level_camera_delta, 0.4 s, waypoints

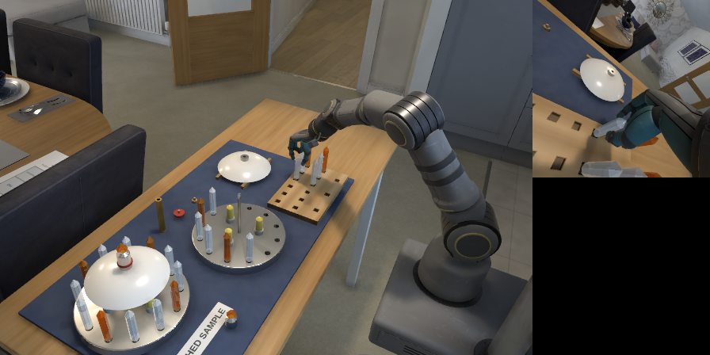R 123 689 1047, 0 100 0, -69 0 73, 16, tips 13 20 104, 13 60 106, 5 37 62. Base. Camera 1607, 2 59 81, 100 -4 0

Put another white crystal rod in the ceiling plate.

R500502499500500500494t500505500i500493499m500500500 B500500500
